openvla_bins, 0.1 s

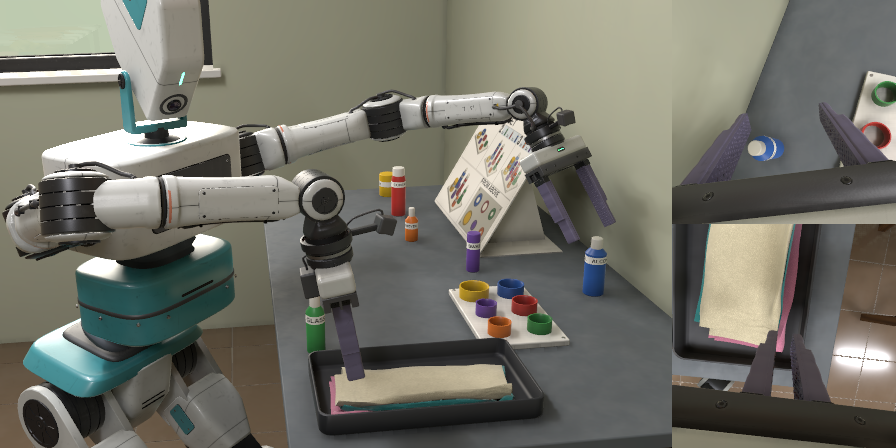R 25 201 1172, 20 92 33, 9 31 -94, 18. L 468 6 1525, 42 90 -12, -82 32 -48, 87. Base. Camera 654, -2 -95 -32

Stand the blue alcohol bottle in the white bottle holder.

128 128 128 128 128 128 36 135 123 137 122 115 129 180 128 128 128
